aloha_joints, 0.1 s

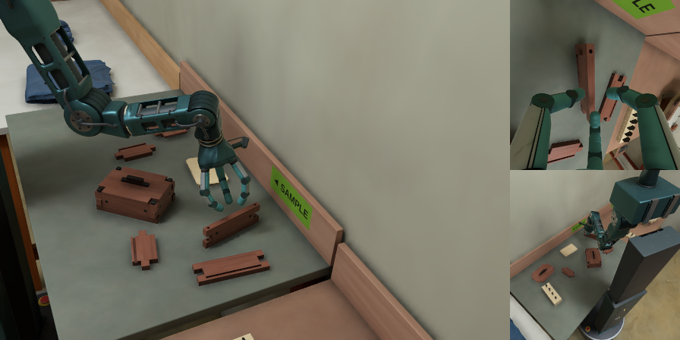R joints 9 18 89 18 -98 70, 541 -91 93, 32 -39 -87, 8 -90 43, 40, tips 0 -27 152, 25 14 152, -26 15 152. Torso joints 811. Base. Camera 513 -1072 860, 7 82 -56, 100 -4 7
[0.165, 0.312, 1.552, 0.318, -1.709, 1.229, 0.27, 0.000, -0.027, 0.152, 0.025, 0.014, 0.152, -0.026, 0.015, 0.152, 0.811, 0.000, 0.000, 0.000]

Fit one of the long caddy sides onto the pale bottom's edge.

[0.270, 0.421, 1.394, 0.534, -1.725, 1.424, 0.25, 0.000, -0.026, 0.152, 0.024, 0.014, 0.152, -0.024, 0.014, 0.153, 0.811, 0.000, 0.000, 0.000]
